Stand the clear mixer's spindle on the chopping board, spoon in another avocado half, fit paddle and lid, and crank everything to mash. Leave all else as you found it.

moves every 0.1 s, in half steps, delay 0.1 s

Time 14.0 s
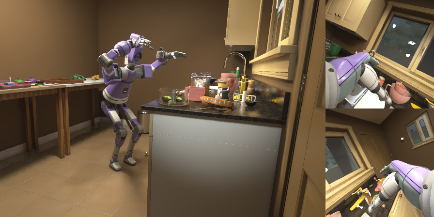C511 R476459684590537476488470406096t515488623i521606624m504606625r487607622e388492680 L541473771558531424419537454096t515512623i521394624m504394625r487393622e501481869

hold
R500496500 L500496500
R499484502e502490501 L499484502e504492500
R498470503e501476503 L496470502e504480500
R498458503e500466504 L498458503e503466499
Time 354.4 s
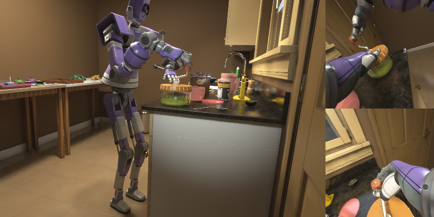C511 R528496515565564540551500414026t518525624i525567626m510567625r490543556e440513555 L510531556499596472479527594030t556396574i527357597m504346602r482355597e540480659

hold
hold
R502502497t503528490i499490497m499483493
R502502497t501507499i500498500m501496499 Lr500506507
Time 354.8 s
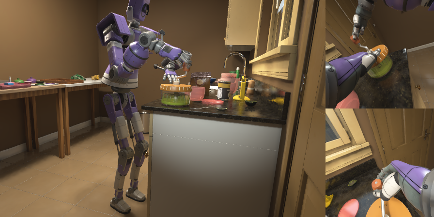C511 R528495515566564539551500414026t516526624i524567626m506566625r490543556e439513555 L510531556498596472479527594030t556396574i527357597m505346602r483355597e540480659

Rt501499500i500501500m501501500 Lm499522518
Rt500499500i500502500m501502500
Rt500499499i500502500m501503500
Rt500499499i500503500m501503500 Lr499506507
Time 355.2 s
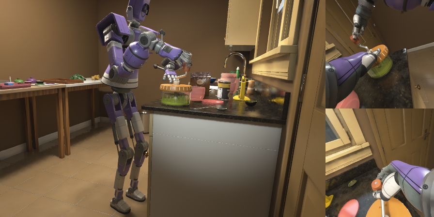C511 R528495514566564539551500414031t517522624i525568626m507568625r490543556e439513555 L510531556498596472479527594030t556396574i527357597m505347602r483355597e540480659

Rt500495499i500506499m501506500r500499502 Lm498522518
Rt499490500i499511499m500511500r500499505 Lr499505506
Rt499487501i499514500m499515500r500497506 Lr499507507
Rt499489501i499513500m499513500r500498506
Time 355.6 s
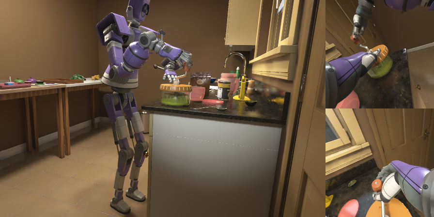C511 R528495514566564539551500414038t516519623i525572625m508572625r490542557e439513555 L510531556499596472479527594030t556396574i527357597m505347602r483355598e540480659

Rm499507500r500499505 Lr499506506
Lr499505505
Lr499506506
Rr500500501
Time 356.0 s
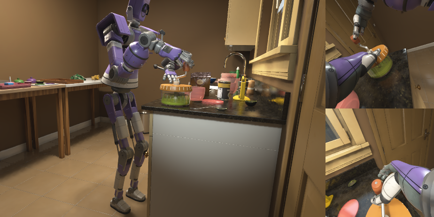C511 R528495514566564539551500414065t515507624i524587625m507586625r490540565e439513555 L510531556499596472479527594030t556396574i527357597m504347602r482355597e540480659

hold
Lr500507507
hold
Lm499522519
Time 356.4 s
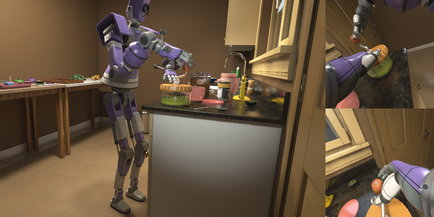C511 R528495514566564539551500414065t515506624i524587625m507586625r490540566e439513555 L510531556498596472479527594030t556396574i527357597m504347602r482355597e540480659

hold
R501500498t500498500i500502500m500502500 L500526507
R492496493t500493500i500507500m500508500 L499520506513498505500
R480488486i500507500e497496494 L500512504508500502500
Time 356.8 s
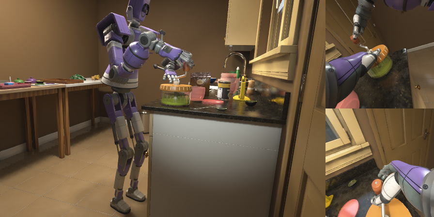C511 R528495514566564539551500414066t515506624i524587625m507587625r490540566e439513555 L510531556498596472479527594030t556396574i527357597m504346602r482355597e540480659

R466482478 L501504503505500503500
R455474474 L498494503503500502500m499520517e505486499
R450472471 L497486510503500502500e507480500
R450470471 L496480519m500517513r500499499
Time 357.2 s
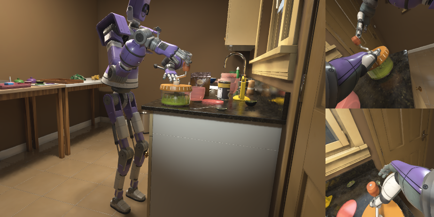C511 R522492510566564539551500414079t515500624i524594625m507594625r490540566e437512552 L510529556499595470479529593027t556396574i527357597m503352608r482360603e541480660

R450472471 L494478531m500512509r500495495
R452474472 L491478543m501507505r500494494
R450474471 L489478554m501501500
R453474473 L486478559m501489491
